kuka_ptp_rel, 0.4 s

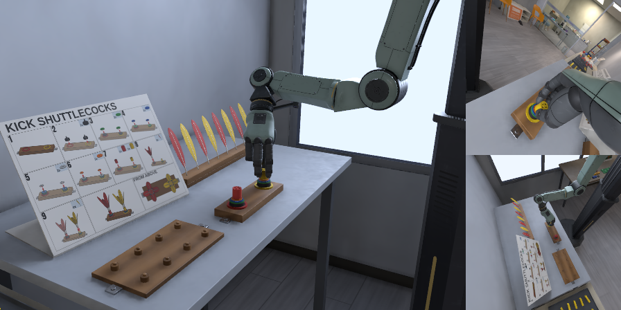R joints -25 5 88 38 -108 -105, 344 248 907, -6 3 -100, -74 67 6, 11, tips 20 41 147, 32 70 149, 7 72 149, -13 51 68. Torso joints 832. Base. Camera -632 945 1344, 81 -49 -31, -52 -85 1

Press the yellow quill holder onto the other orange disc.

PTP_REL {A1 1.87, A2 -3.83, A3 4.19, A4 1.58, A5 6.55, A6 9.23}
GRIP(0.0)
